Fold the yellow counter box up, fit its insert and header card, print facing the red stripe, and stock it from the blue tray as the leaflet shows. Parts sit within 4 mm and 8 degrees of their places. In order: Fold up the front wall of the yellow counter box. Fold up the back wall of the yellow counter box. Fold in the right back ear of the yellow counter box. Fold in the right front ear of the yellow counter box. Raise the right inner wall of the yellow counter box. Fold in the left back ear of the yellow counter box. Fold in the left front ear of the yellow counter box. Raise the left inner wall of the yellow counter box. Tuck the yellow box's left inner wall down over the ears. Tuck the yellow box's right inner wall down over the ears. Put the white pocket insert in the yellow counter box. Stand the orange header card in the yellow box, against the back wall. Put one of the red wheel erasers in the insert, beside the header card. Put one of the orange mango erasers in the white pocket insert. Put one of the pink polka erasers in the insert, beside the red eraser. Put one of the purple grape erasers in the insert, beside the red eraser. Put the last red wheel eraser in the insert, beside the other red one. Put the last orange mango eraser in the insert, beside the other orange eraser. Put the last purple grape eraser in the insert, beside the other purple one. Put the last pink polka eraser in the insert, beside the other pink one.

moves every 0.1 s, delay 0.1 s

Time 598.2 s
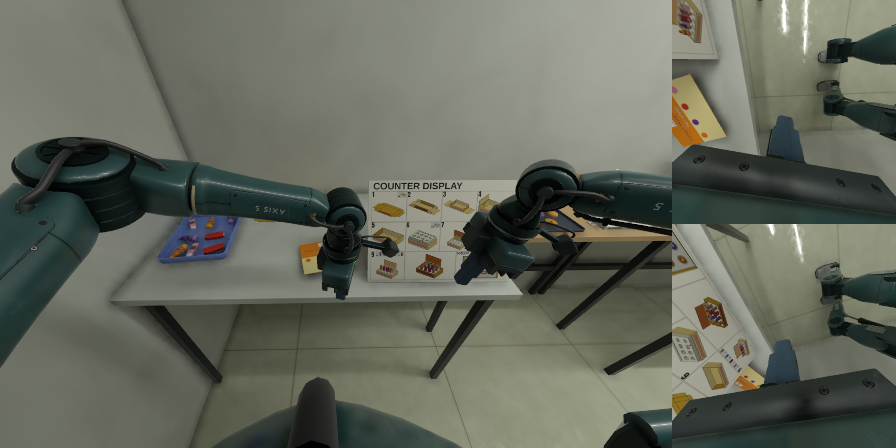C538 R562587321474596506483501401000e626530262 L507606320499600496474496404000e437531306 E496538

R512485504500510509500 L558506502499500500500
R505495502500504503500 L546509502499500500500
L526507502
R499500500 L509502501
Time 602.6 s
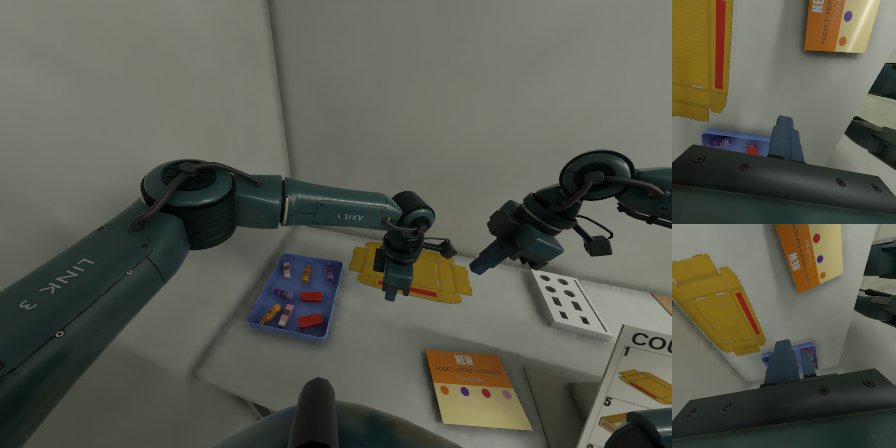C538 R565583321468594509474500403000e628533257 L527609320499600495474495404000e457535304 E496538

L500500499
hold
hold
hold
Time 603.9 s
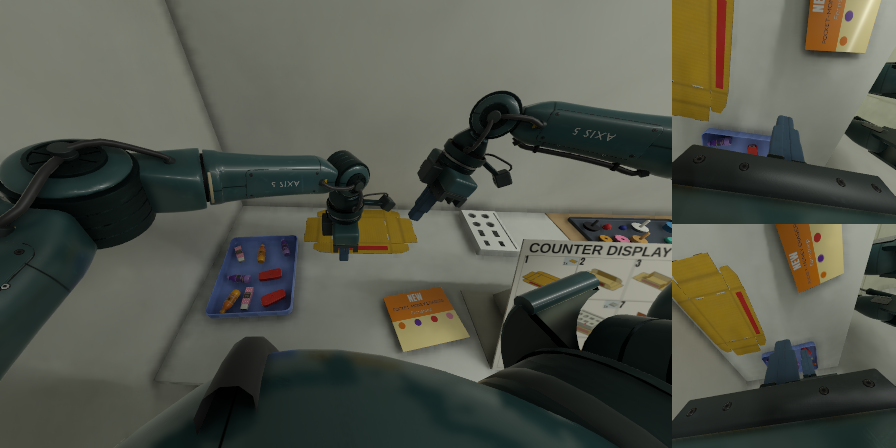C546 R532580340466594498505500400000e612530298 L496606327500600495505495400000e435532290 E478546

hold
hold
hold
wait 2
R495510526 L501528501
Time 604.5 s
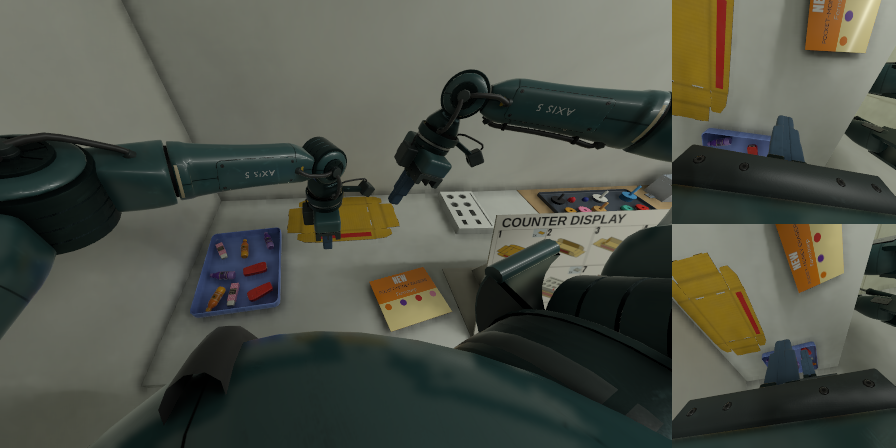C547 R528580341466594497509500400000e610529302 L493605327501600495509495401000e433532288 E476547

R489521551 L502554502
R487529562 L501555502
R487531560e461494535 L500538501500501500500
R488535556e459501533 L500519500
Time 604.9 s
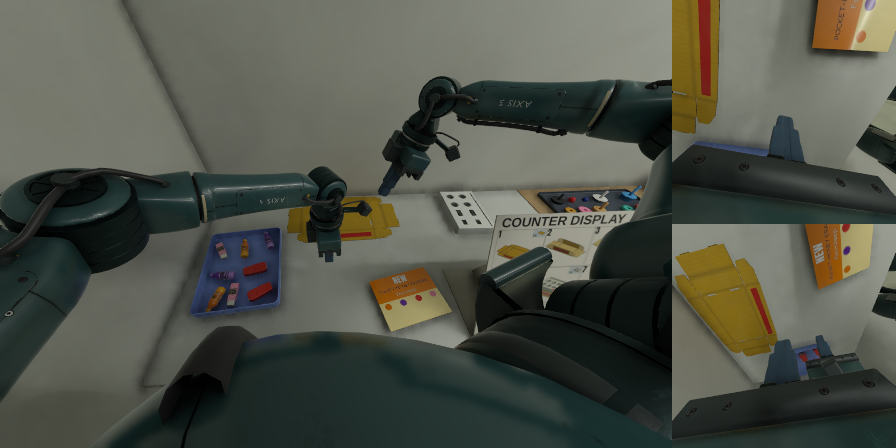C547 R524588361467594496509499400000e596525315 L493624327501600494509494401000e436544288 E476547

R489541553501501501500e458511531
R491548548
R492553541
R494560529
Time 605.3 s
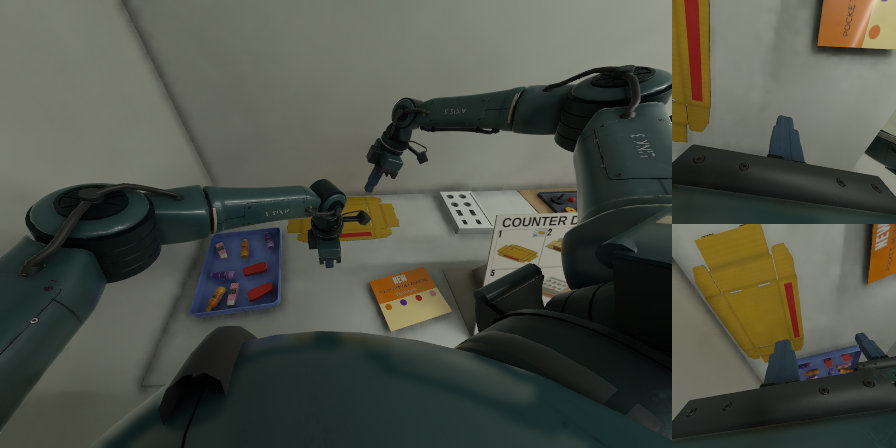C547 R520606382466594497508499400000e579533328 L493627327501600495508495400000e437544288 E476547

R496561518
R498540509
R499514503
L500500499
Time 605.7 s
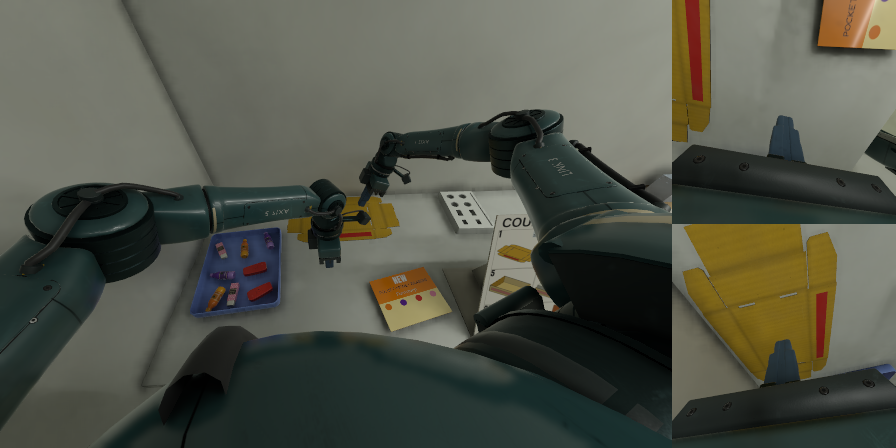C547 R519626389466594497508500400000e570544331 L493627327501600495508495400000e437544288 E476547

hold
hold
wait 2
L501500499
hold
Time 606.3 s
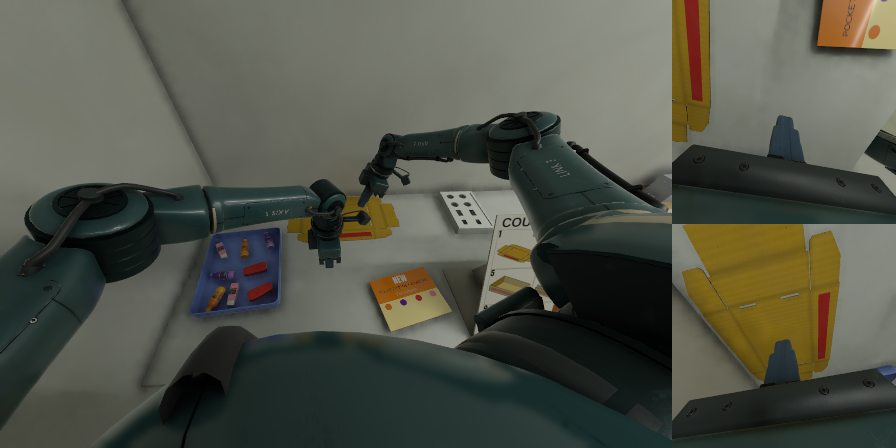C547 R519626389466594498508500400000e571544331 L493627327501600495508495400000e437545288 E476547

hold
hold
R498521508499502500500
R496539515499504500500
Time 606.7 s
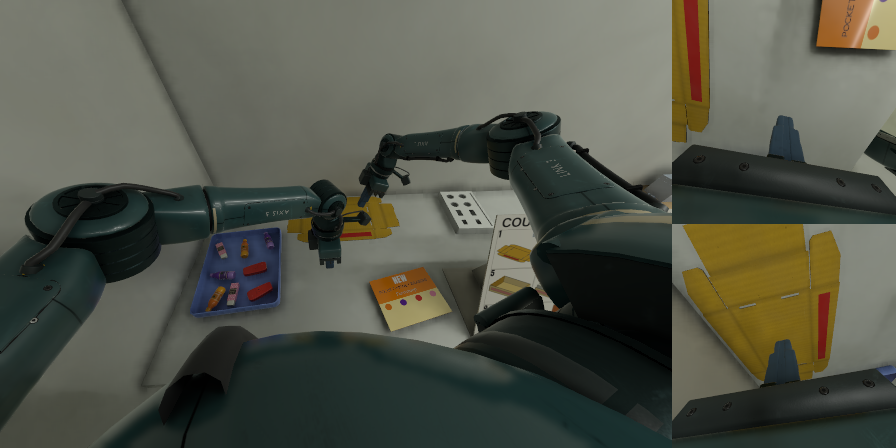C547 R519629391466594498507500400000e568546332 L494627327501600495508495400000e437545288 E476547

R495538510500503500500
R498525504
R500514500
R500510500 L500500500
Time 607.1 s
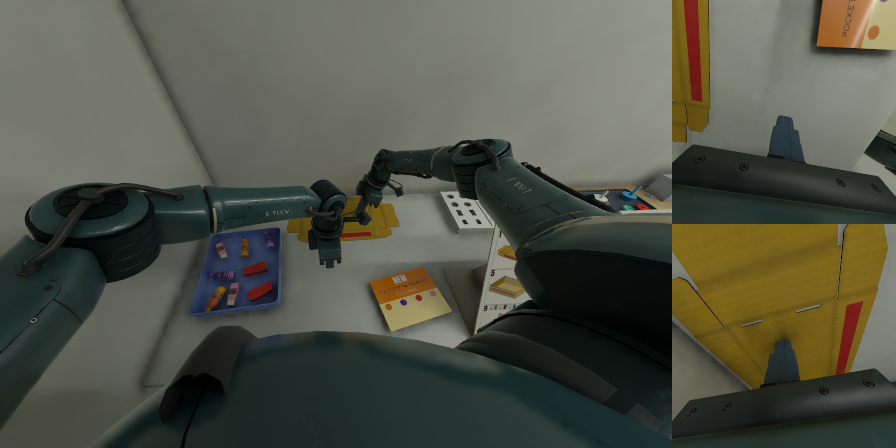C547 R518640394466594498504500400000e560556332 L494627327501600495508495400000e437545288 E476547

R499507500
hold
hold
R499508500 L498504499500502500500
R500509498 L496507497500503500500
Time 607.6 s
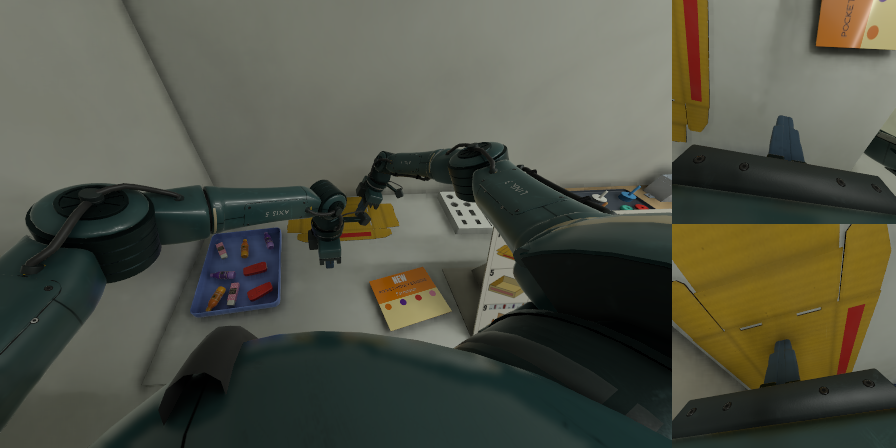C547 R518641394466594499504500400000e560556332 L493627327501600495507495400000e436545289 E476547

R501510488 L497507498500503500500
R502510476e523488498
R503510466 L500500501
R505510463
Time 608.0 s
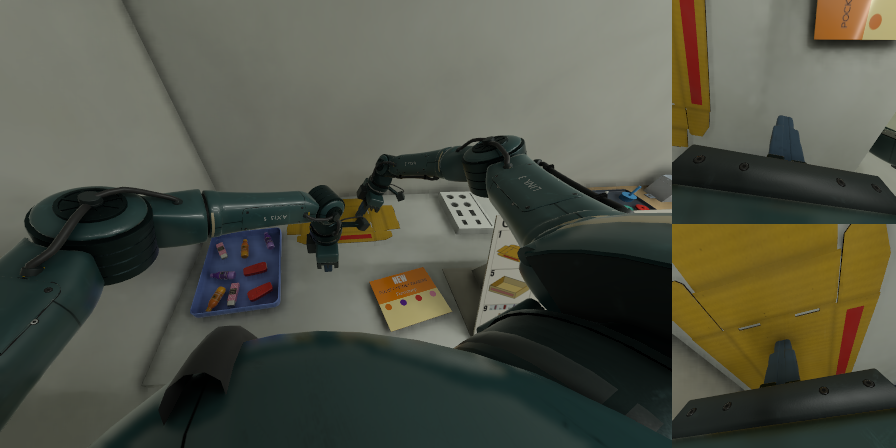C547 R518641388465594501504502400000e568551331 L493629326500600495504495400000e436546288 E476547

R505510463
R505510463
R505510463
R505510463
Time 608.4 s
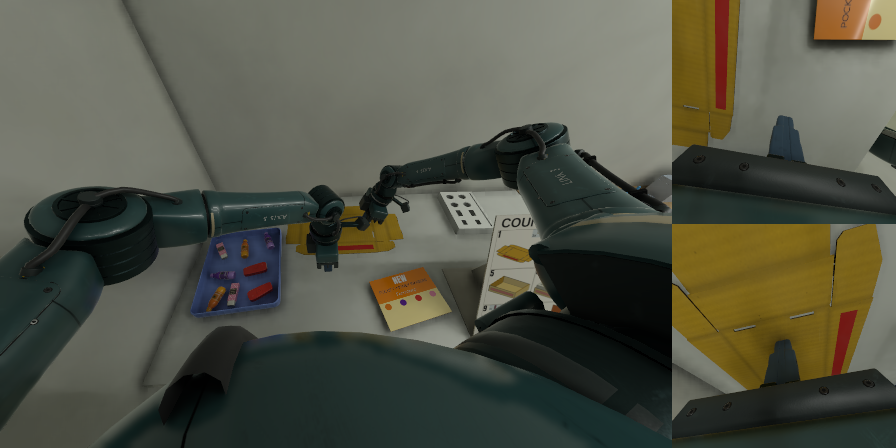C547 R519641375465594501504503400000e578546328 L493629326501600495504495400000e436546288 E476547

R506509463e518499492
R505509467
R503509479
R501509492
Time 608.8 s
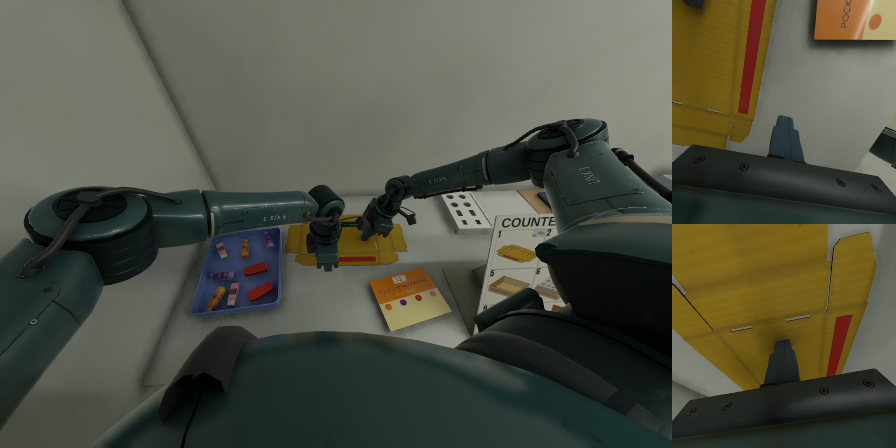C547 R520641365465594502504503400000e584544325 L492629326500600495504495400000e435546288 E476547

hold
R501509496
hold
hold
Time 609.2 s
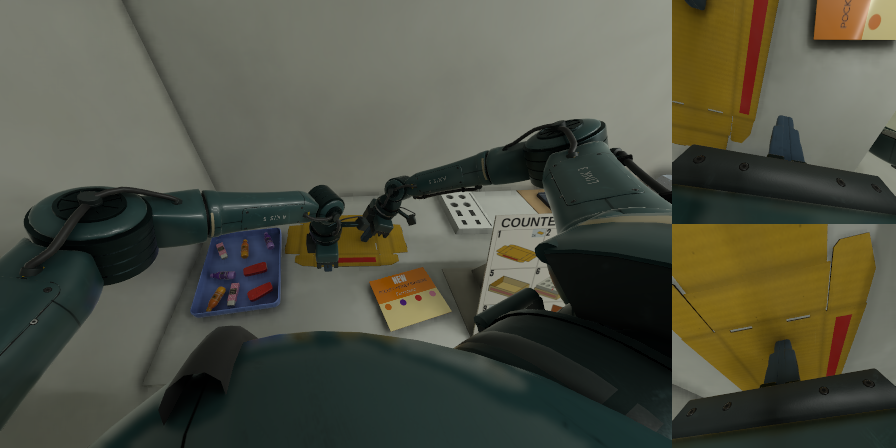C547 R520641365465594500504502400000e584544326 L493629326500600495504495400000e436545288 E476547

hold
hold
L500501501
L500501502
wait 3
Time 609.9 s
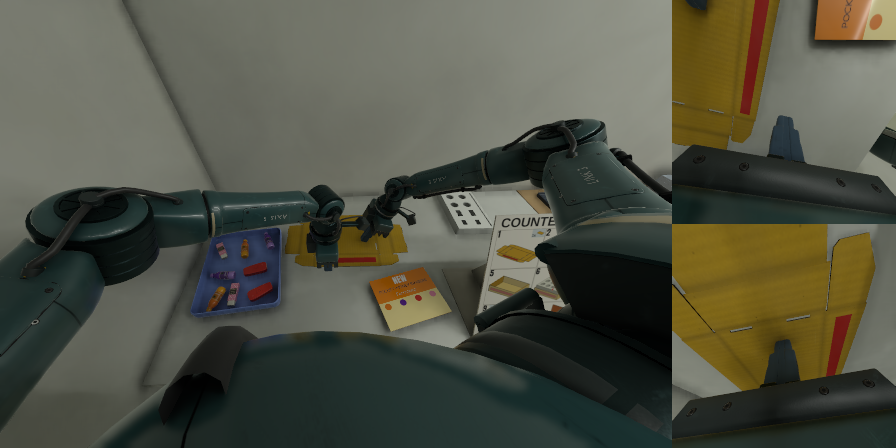C547 R520641365465594500504501400000e584544326 L493629326500600495504495400000e436546288 E476547

L493516511499502500500
L487530520499504501500
L490535516500504501500
L497531507
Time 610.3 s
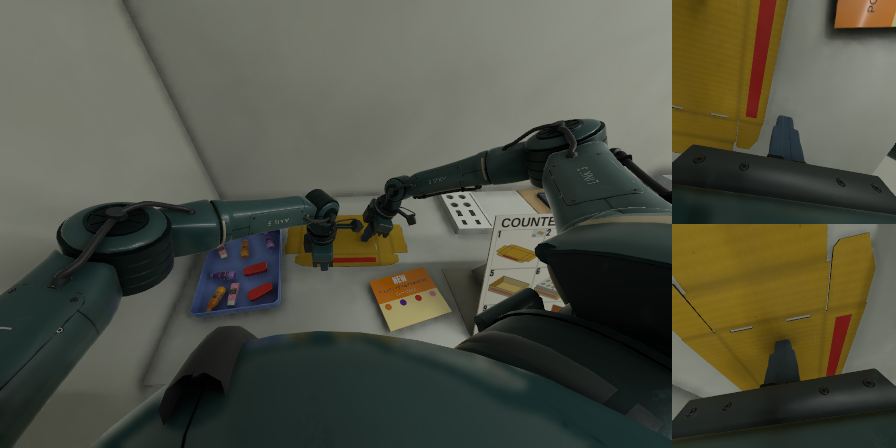C547 R520641365465594500504501400000e584544325 L489638332500600494500494400000e440553287 E476547

L500523502
L500515501
L499507501
hold
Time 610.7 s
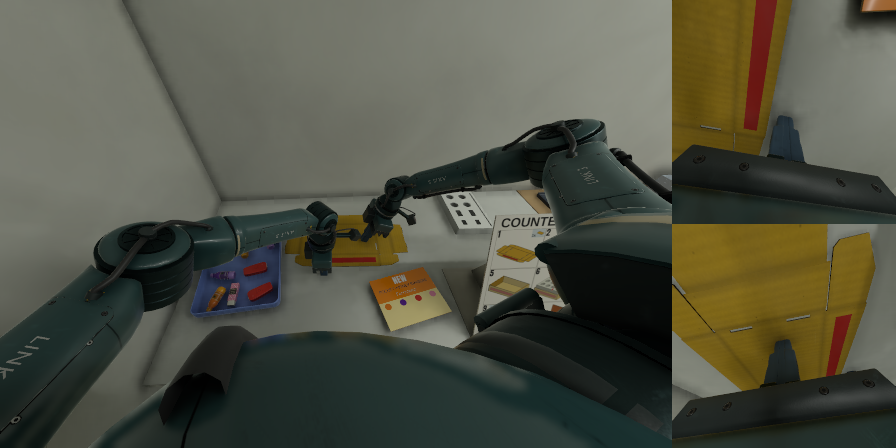C547 R520641365465594500504502400000e584544326 L489644332500600495499495400000e442557287 E476547

hold
L500504507
L500504512
L500504513
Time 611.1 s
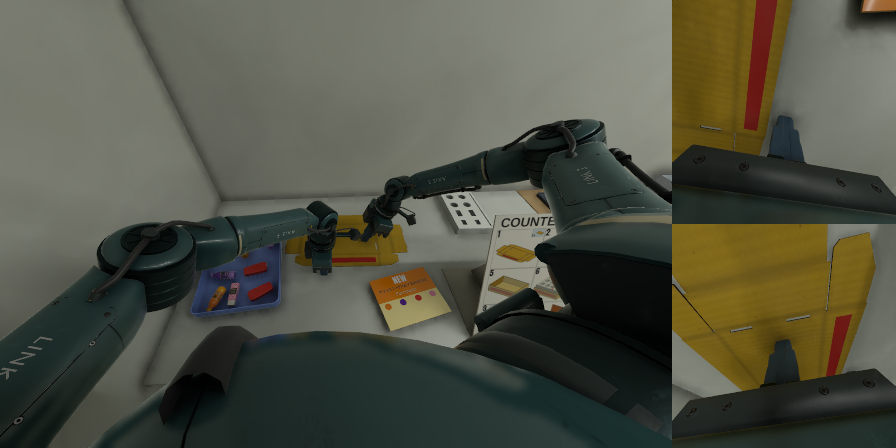C547 R520641366465594500504502400000e584544326 L490644334500600495499495400000e444558287 E476547

L500503509500500500500
L499498508
L500493508
L500488508
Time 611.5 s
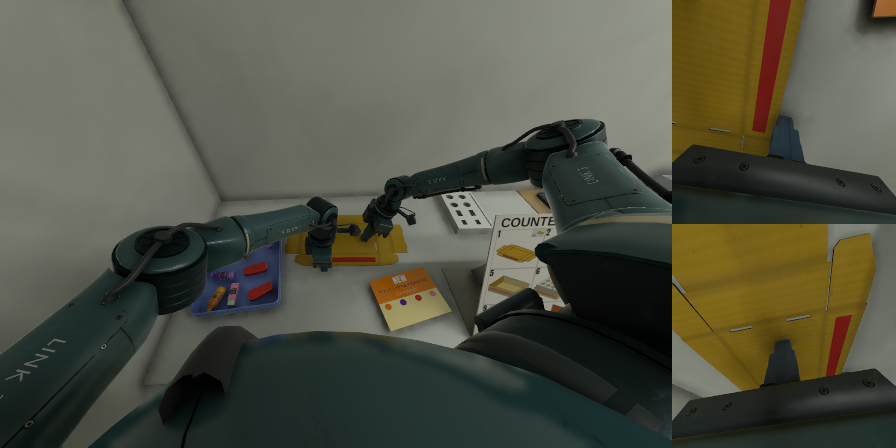C547 R520641365465594500504502400000e584544326 L489643336500600494499494400000e446558286 E476547

L501487507
L501487508
L501491505
L500501492502500500500
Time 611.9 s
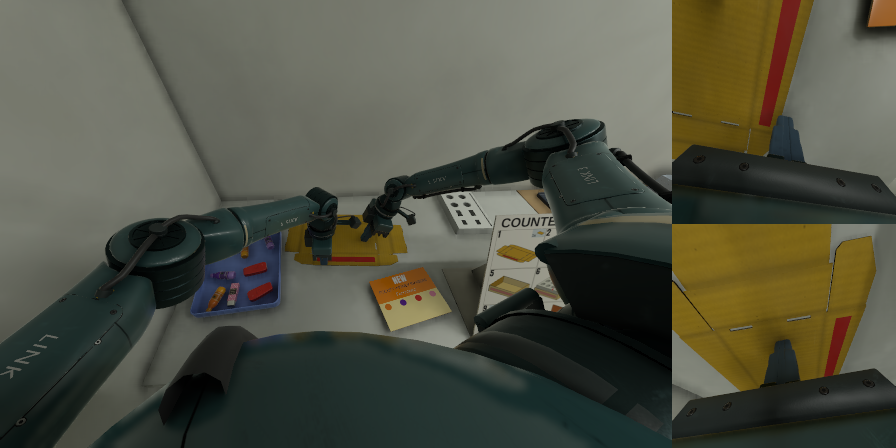C547 R520641365465594500504502400000e584544326 L489638338500600495499495400000e446555287 E476547

L501511479504500500500
L500517483504500500500
L500517496503500499500
L500511507
